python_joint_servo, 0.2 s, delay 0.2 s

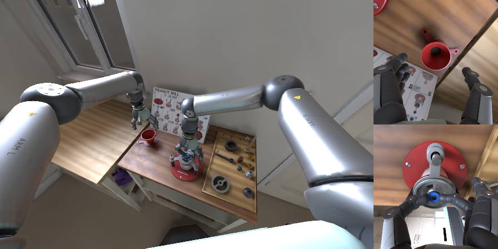R joints 96 19 -113 95 -67 11 -82, 490 -60 93, -12 6 -99, -37 -93 -1, 17, tips 0 -21 129, 23 78 145, 0 13 130, -23 79 145. L joints 98 11 -120 51 -72 24 39, 686 169 145, 1 0 -100, 4 100 0, 113, tips 0 66 145, 23 -65 147, 0 -65 147, -23 -65 147. Torso joints 827. Base. Camera 137 -10 696, 70 -9 -71, -13 -99 0
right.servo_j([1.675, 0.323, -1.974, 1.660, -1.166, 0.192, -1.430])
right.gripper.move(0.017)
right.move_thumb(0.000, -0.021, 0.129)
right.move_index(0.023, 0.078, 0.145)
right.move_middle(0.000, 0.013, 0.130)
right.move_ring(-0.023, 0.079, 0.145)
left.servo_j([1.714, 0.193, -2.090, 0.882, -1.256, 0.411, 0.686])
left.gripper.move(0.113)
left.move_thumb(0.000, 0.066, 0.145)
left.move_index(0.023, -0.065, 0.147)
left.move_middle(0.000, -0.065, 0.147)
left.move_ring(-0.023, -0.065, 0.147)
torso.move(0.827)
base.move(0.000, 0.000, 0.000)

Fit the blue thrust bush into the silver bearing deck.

right.servo_j([1.686, 0.312, -1.986, 1.762, -1.166, 0.032, -1.329])
right.gripper.move(0.001)
right.move_thumb(0.000, -0.015, 0.126)
right.move_middle(0.000, 0.005, 0.126)
right.move_ring(-0.023, 0.078, 0.145)
left.servo_j([1.713, 0.191, -2.091, 0.880, -1.256, 0.413, 0.685])
left.gripper.move(0.114)
left.move_thumb(0.000, 0.067, 0.145)
left.move_index(0.023, -0.064, 0.147)
left.move_middle(0.000, -0.066, 0.146)
